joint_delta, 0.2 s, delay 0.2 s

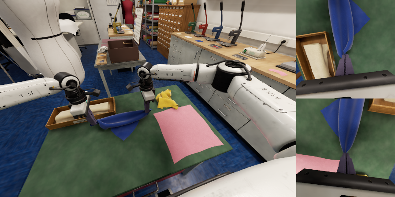R joints 87 25 -96 78 -90 83 -37, 528 -134 832, -3 -1 -100, 100 -1 -3, 2. L joints 93 30 -105 80 -83 78 139, 529 169 835, -2 0 -100, -100 1 2, 2. Torso joints 323. Base. Head -17 43. Camera 149 -25 1297, 70 -22 -68, -30 -95 0

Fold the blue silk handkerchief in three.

R477468495421486472457498 L470466497424488478463498 B500500500
